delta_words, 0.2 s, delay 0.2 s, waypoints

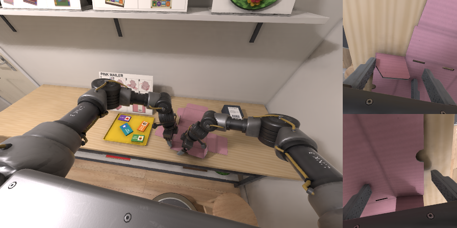R 64 680 335, -38 92 7, -29 -5 -96, 110. L 7 645 363, 15 99 -5, 29 1 96, 85. Base. Head 11 49. Camera 701, 0 75 66, 100 0 0

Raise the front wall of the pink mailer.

R down 6 near 2 tipnear 2 L right 1 up 1 away 5 tipaway 1 ccw 1 close 1 B500500500
